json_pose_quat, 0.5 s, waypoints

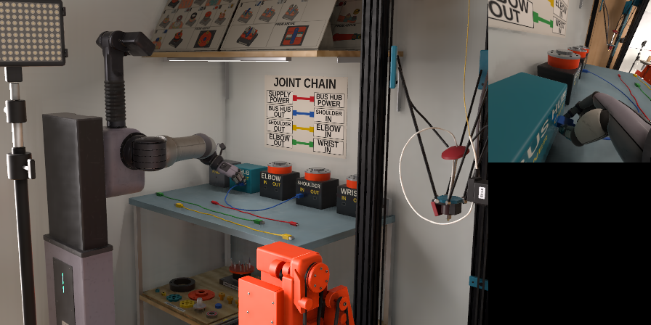R 637 32 906, 64 -7 -76, -9 -100 2, 2, tips 9 31 103, 13 53 106, 6 38 53, -8 36 47. Base. Camera -1000 -1725 1401, 67 72 -17, 73 -68 0
{"arm": {"position": [0.637, 0.032, 0.906], "rotation": [0.025, 0.938, -0.036, 0.343], "gripper": 0.002, "thumb": [0.009, 0.031, 0.103], "index": [0.013, 0.053, 0.106], "middle": [0.006, 0.038, 0.053], "ring": [-0.008, 0.036, 0.047]}, "base": [0.000, 0.000, 0.000]}

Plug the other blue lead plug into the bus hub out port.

{"arm": {"position": [0.647, 0.030, 0.905], "gripper": 0.000, "thumb": [0.016, 0.057, 0.091], "index": [0.019, 0.022, 0.090]}}
